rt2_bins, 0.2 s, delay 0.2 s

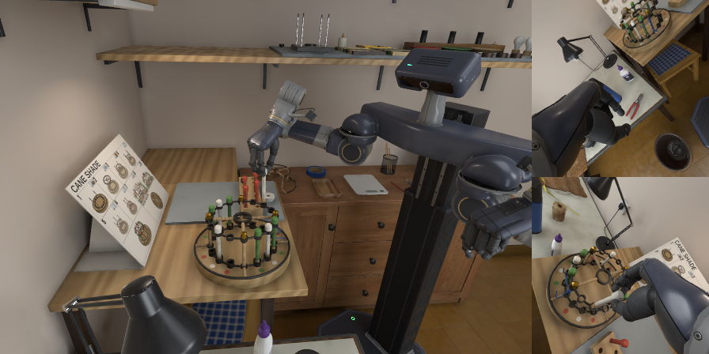R 450 -216 251, 2 0 -100, 97 23 2, 11, tips 15 34 124, 24 59 126, 6 60 125, -10 42 56, -22 42 51. L 248 299 231, 0 -1 -100, -82 57 0, 7, tips 15 -31 125, 15 -62 125, 6 -44 74, -10 -41 66, -21 -39 59. Base. Camera 892 497 639, -48 -76 -44, -85 52 3

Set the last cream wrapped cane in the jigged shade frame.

0 128 128 107 128 128 128 255 128 128 128 128 128 128 128 128 128 128 128 128 128 128 128 128 128 128 128 128 128 237 128 128 128 128 128 128 128 128 128 128 128 128 128 128 128 128 128 128
